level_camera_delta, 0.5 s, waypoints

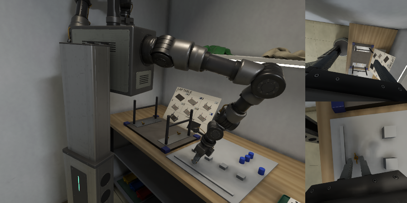R 258 540 799, -25 94 23, 68 0 74, 23. L -201 -71 1339, 0 100 0, 83 0 55, 110. Base. Camera 573, 2 29 96, 100 -6 0

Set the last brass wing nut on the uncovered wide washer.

R494496507500500500507 L500500500 B500500500
